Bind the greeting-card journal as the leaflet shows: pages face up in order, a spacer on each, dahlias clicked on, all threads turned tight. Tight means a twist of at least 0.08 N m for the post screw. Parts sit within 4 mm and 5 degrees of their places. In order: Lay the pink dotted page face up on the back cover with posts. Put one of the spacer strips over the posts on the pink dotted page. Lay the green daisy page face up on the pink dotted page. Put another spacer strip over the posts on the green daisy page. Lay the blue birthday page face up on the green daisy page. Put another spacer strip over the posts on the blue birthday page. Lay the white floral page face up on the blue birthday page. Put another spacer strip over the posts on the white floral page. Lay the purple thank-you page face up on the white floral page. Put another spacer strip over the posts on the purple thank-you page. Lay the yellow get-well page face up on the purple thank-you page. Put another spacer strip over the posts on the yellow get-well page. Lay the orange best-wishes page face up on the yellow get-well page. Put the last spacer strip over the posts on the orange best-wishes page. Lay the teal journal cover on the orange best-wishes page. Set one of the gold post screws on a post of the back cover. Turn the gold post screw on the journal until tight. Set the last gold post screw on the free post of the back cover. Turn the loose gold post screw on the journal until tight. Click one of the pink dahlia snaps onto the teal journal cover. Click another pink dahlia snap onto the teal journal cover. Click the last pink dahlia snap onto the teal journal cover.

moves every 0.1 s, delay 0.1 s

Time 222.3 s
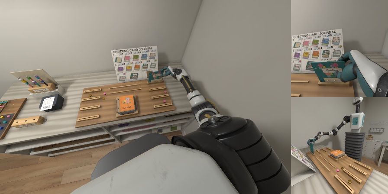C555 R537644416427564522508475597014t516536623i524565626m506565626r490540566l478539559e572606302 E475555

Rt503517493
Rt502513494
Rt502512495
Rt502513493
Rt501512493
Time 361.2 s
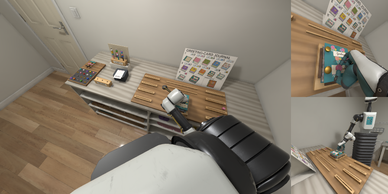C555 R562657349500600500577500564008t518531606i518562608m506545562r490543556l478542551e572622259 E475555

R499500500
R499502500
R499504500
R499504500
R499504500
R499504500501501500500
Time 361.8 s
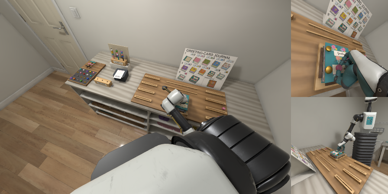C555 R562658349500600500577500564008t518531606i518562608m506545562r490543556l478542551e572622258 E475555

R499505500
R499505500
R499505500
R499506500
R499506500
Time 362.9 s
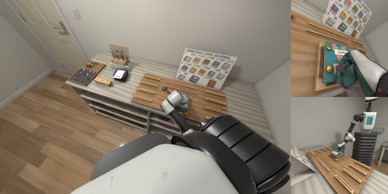C555 R562660349500600501578499563008t518531606i518563608m506545562r490543556l478542551e571623258 E475555

R499495500t499494501i499505500
R498493500t499493500i499507500m500499505r500498504l501498502
R498486500t499497500i499504500m500499506r500499504l501498505
R499479500m500501507r500498507l500499504
R500473501499500500500m500500506l500499503
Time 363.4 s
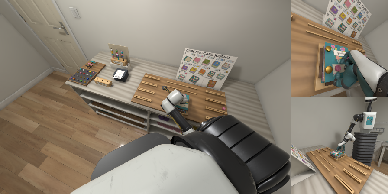C555 R562657348500600501578499563018t517523607i517570608m506544567r490542560l479540554e572622258 E475555

R500470501m500500505r500500503
R499472500m500499504r500500502l500500502
R498479499r500500502l500500502
R497487500
Rr500500502l500500502
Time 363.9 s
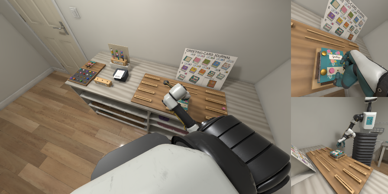C555 R562645348500600500578500563018t517524607i517570608m506543574r490541565l478539558e577620263 E475555

hold
R499499500
hold
Rl501500500 B499499496
B496495484
B492490467
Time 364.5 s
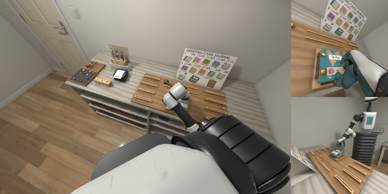C555 R562645348500600500578500563018t517524607i517570608m506543574r490541566l478539559e577620263 E475555

B488485451
B484482439
B482480432
B482480432
B484481435
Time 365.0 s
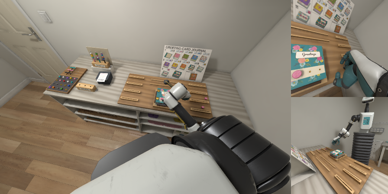C555 R562645348500600500578500563018t517524607i517570608m506543574r490541566l479539559e577619263 E475555

B487485446
B490489461
B494494479
hold
hold
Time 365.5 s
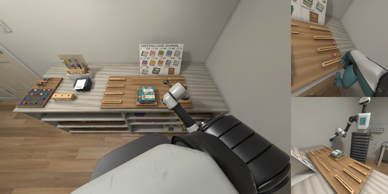C555 R561645349500600500578500563018t517524607i517570608m506543574r490541566l479539559e575620264 E475555

hold
hold
hold
hold
hold
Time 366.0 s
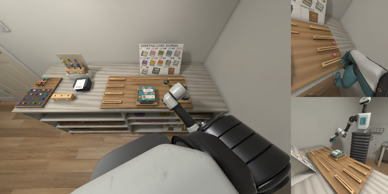C555 R562645348500600500578500563018t517524607i517570608m506543574r490541566l479539559e577620263 E475555

hold
R498499501499499500500
R500502506496491499500
R503505512493482499500
R505509518489472498500
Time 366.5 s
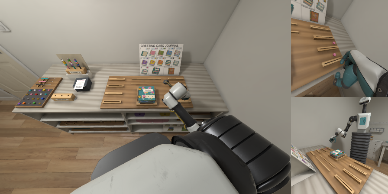C555 R562645349500600498576501566018t517524607i517570608m506543574r490541566l479539559e578619264 E475555

R507511522486465499500
R508512524484460500500
R509512524484457501500
R510511523486455503500
R511510521488455506500
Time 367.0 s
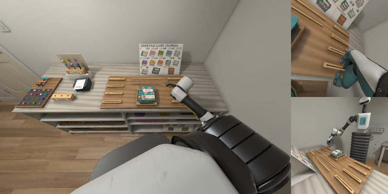C555 R566651358509597477528520594018t517524607i517570608m506543574r490541566l479539559e593606274 E475555

R513509519491456508500
R514508517493458509500
R514507514497459510500
R515506511500461512500
R515505508502463512500
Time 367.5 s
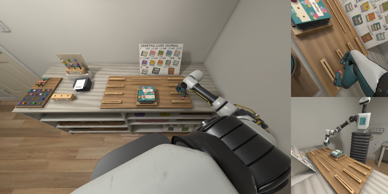C555 R573656366517594471458533585018t517524607i517570608m506543574r490541566l479539559e601593284 E475555

R516505506505464513500
R515505504507465513500
R516508502511466514500
R516512500513467514500
R513517499512475512500
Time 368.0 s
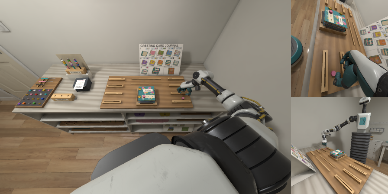C555 R581660370509599488413514547018t517524607i517570608m506543574r490541566l479539559e601587290 E475555

R505522499507486507500
R500519499
hold
hold
R499498498
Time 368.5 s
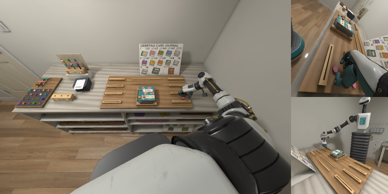C555 R584668370499600500404499527018t517524607i517570608m506543574r490541566l479539559e596592293 E475555

hold
hold
hold
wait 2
R499497498
hold
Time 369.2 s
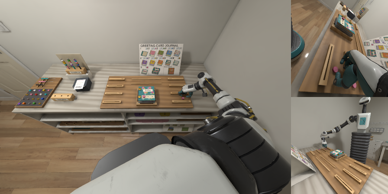C555 R584668370500600500404500527018t517524607i517570608m506543574r490541566l479539559e596592293 E475555

hold
hold
R499506501
R498513502
R497518501
R497515500
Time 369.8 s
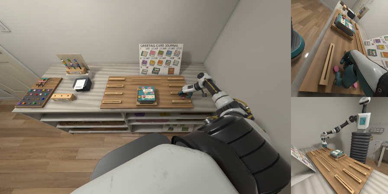C555 R584671371500600500404500527018t517524607i517570608m506543574r490541566l479539559e594594294 E475555

R498509499
hold
hold
hold
Rt501505500i501495500
hold
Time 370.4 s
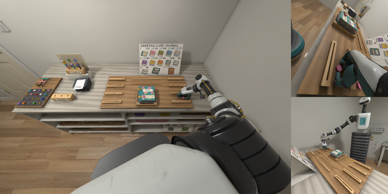C555 R584675371500600500404500527018t517524607i517570608m506543574r490541566l479539559e590597296 E475555

R500498499t500504500i500495500
Rt500502500i501495500
Ri501495500
Rt500499499i500499499
Rt500502498i500496498m500500499r500500499
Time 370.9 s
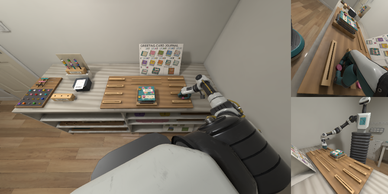C555 R584675371500600500404500527009t518529607i518562609m506543574r490541566l479539559e590597296 E475555

R499496499t500508496i501493496m500500497r500500497l500500497
R499487499t501511496i502490495
R498476499m500500497r500500497
R493469499499500499500t501511496i502488495m500500497r500500497l501501498
R484467499498501498500m500500497l501501498
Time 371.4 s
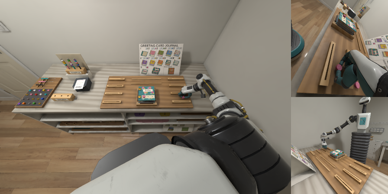C555 R584671371500600500404500527008t518530606i518562608m507543571r490540563l479539557e593595294 E475555

R466468499496504497500t501511495i502488494m500500497r500500497l500501498
R450471499495506496500m500500497r500500497l500500498
R437476499495508496500
R431479498496510496500m500500497r499501497l500501498
R430482496498511497500
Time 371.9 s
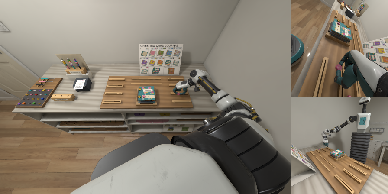C555 R567658371505600494406507533007t518531607i518562608m507544566r491540559l479540553e597593291 E475555

R430483495500513498500
R430484493502514499500m500501498r500501499l500501499
R429485491503515500500
R430487490505516502500
R431491489506517503500i503487493r500501499
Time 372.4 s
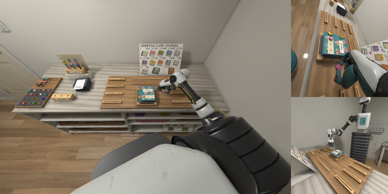C555 R534651369506600493415509552007t518531607i518562608m507544563r490542557l478542551e580611288 E475555

R439499489506516504500
R450508490505513503500
R470518493503508502500
R487523496
R498517499
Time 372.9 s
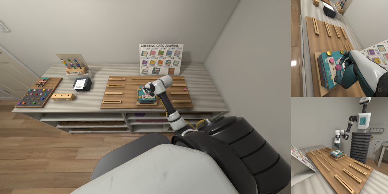C555 R508652365500600500429500571008t518531607i520562609m507545563r490543556l478542551e550626277 E475555

hold
hold
hold
R500500501
R501502502500501500500
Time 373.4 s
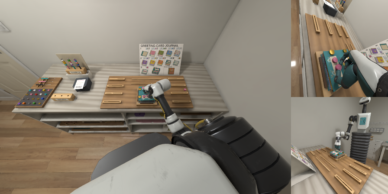C555 R508657365500600500429500571008t518531607i520562609m507545563r490543556l478542551e548627276 E475555

R501504502
R500504501
R499504500
R499504499
R499504499
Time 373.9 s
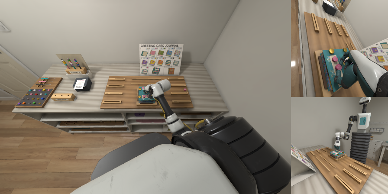C555 R508659366500600500430500572008t518531607i520562609m507545563r490543556l478542551e548626276 E475555

R500504499
R499505499
R500506499
Rt502510495
hold
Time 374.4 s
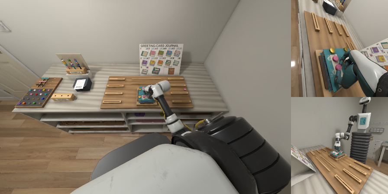C555 R508660367500600501430499571008t518531606i520562608m507545563r490543556l478542551e548627276 E475555

hold
R499501499t501505498i500493497
R499498499t499500500i500499500
R499497499t500498500i500502500
R499495499t499495500i500504500
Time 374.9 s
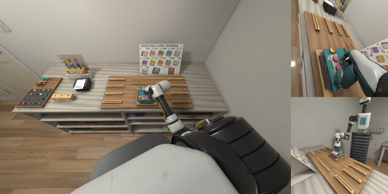C555 R508660366500600500430500571008t518530607i519562608m507545563r490543556l478542551e548627276 E475555

R499494499t499493500i499508500m500499503r500499502l500499501
R499492499i498507499m500499506r500499504l501498505
R500484499t500498500i498503499m500500507l500499503
R502475500500501499500t500501500m500500506r500499506l501497504
R511471505499508498500m500500505l500498503
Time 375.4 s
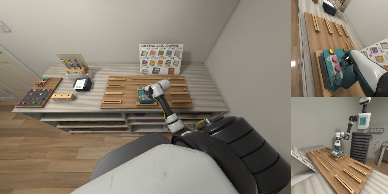C555 R508657366500600500430500572019t517523607i518570608m507544568r490542560l479541555e548626276 E475555

R524474511498517498500m500500504r500499505
R541482517496527497500r500500502l500500502
R554490522496534496500r500500502
R561498523496538495500l501500502
R563502524498539495500
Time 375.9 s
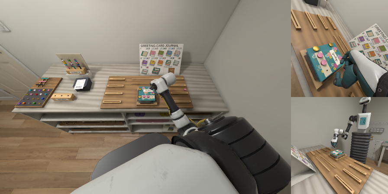C555 R522648371503600495455505589017t517525607i517570607m507544574r490540565l478539558e557623281 E475555

R563505523499539496500
R563506522500539496500
R563507521500539497500
R564508520501539497500
R564508519503538498500
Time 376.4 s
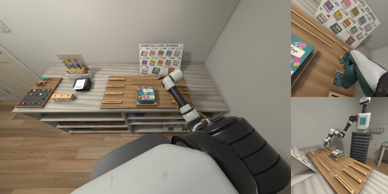C555 R553650382504599490518509598017t517525607i517570607m507544574r490540566l479538560e569617287 E475555

R564510518504538498500
R564512517505538498500
R562515515505537499500
R554520512506532499500
R543525509506526499500
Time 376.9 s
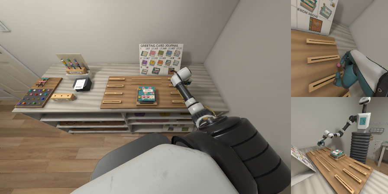C555 R583656390500600495572503569017t517525607i517570607m507544574r490540566l479538560e572611295 E475555

R524528504504516499500
R509527500
R500518498
hold
hold
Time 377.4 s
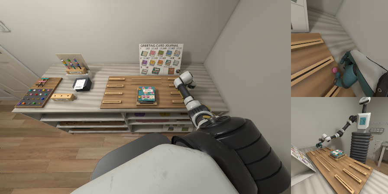C555 R595668393500600500587500549017t517525607i517570607m507544574r490540566l479538560e568610299 E475555

hold
R499506499
R498513499
R498516499
R498514499
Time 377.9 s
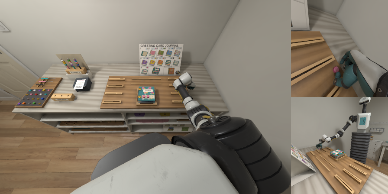C555 R595671393500600500587500549017t517525607i517570607m507544574r490540566l479538560e566611300 E475555

R499508499500500500500
hold
hold
hold
Rt500505500i500495500
hold
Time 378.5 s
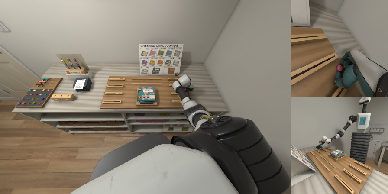C555 R595675393500600500587500549017t517525607i517570607m507544574r490540566l479538560e564611301 E475555

Ri501495500
Ri501495500
Ri501495500
Rt500499499i500499499
Rt501504497i501496497m500500498r500500498l500501498
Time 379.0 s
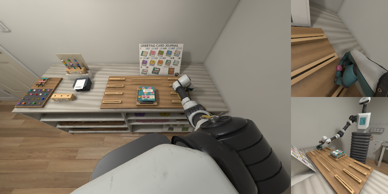C555 R595675393500600500587500549010t517529607i518562608m507544574r490540566l479538560e564611301 E475555

R500497499t501509495i501492495m500500497r500500497l500500497
R500488498t501510496i501491496m500500497l501500497
R499478498t501510496i502489496m500500497r500500497l501501497
R495470498500497500500t501510496m500500497r500500497l501501497
R489468497499493500500t501511495i502488495m500500497r500500497
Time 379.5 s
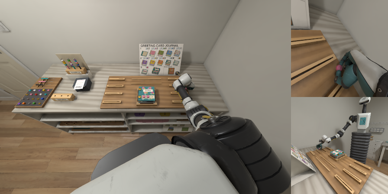C555 R595670393500600500587500549008t517530606i518562607m507544570r490540562l479539556e566611300 E475555

R474468494496483501500t501511495m500500497r500500497l500500498
R459469490495473500500
R446473485494465500500m500500497r500501497l500500498
R439478482495461501500
R436482479495459501500m500500497l500501499
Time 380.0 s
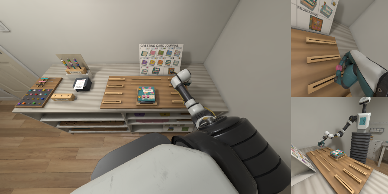C555 R578657389502600494563504578008t517530607i518562608m507544566r490541558l479540552e572612293 E475555

R435484478496458502500m500501498r499501498l500501499
R436486477497459502500
R437487476499459503500
R436488475500458503500r500501499l500501500
R437489474501458504500
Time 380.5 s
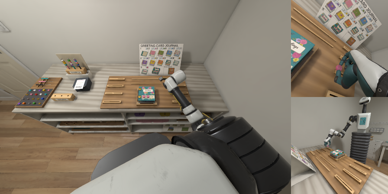C555 R548650379505600492500508600008t517530607i518562608m507545563r490542556l479541551e572617285 E475555

R436492473502457505500
R439496473503458505500
R447503476504463505500
R457512480504470505500
R473520488502482504500
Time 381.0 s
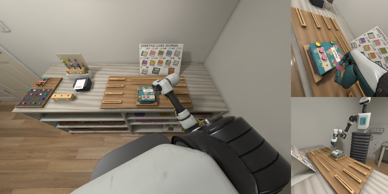C555 R521649368502600499439502579008t517530607i518562608m507545563r490543556l478542551e564622280 E475555

R487523494501491502500
R496516498
hold
hold
hold
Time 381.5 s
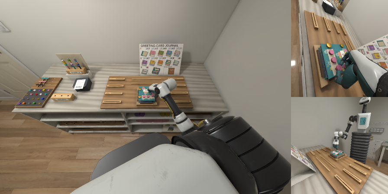C555 R516656366500600500430500571008t517530607i518562608m507545563r490543556l478542551e560624276 E475555

R498501499
R498504498
R498505498
R499505499
R499504500
R499504500
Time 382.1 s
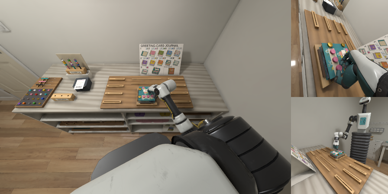C555 R516659365500600500430500571008t517530607i518562608m507545563r490543556l478542551e559625275 E475555

R499504500
R499504499
R499505499
R499507499
hold
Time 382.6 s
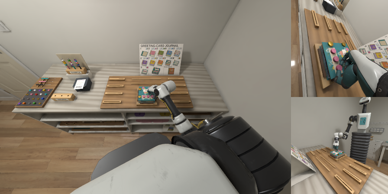C555 R516660366500600501430499571008t517531606i518562608m507545563r490543556l478542551e558625275 E475555

hold
hold
R499502500t500505498i501494497
R499499500t500500501i500499500
R499497500t500498500i500502500
R499496499t500495500i500504500
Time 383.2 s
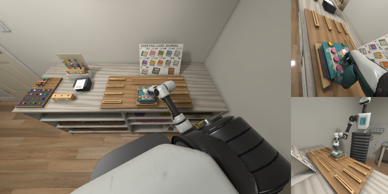C555 R516660366500600501430499571009t517530607i518563608m507545563r490543556l478542551e558625275 E475555

R499495499t499489499i499511499m500499503r500499502l500499501
R499493499t497483507i497521508m500499506r500497503l500499503
R499484500t498485509i498517509m500500506r500498506l500499503
R499473500t499490507m500500506r500499504l501498506
R499462501t499496503i500502502m500500505r500500503l500500503
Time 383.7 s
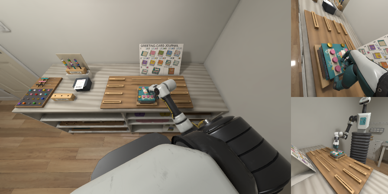C555 R516656365500600500430499571037t515512614i515584616m507544569r490540560l478540554e559624276 E475555

R499455501t500499501r500500502l500500503
R500448501499500500500m499500502r500500502
R499445499r500500502
R500452498m500500501r500500502l501500501
R499463498r500500502
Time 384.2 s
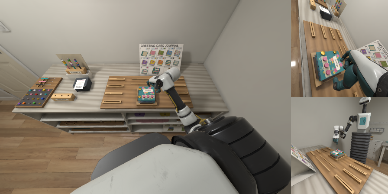C555 R516634366500600500430500571039t515510616i515585617m506544574r490540564l478540558e563621284 E475555

R499479499r500500502
R499490499l500499501
hold
hold
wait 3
R498499500
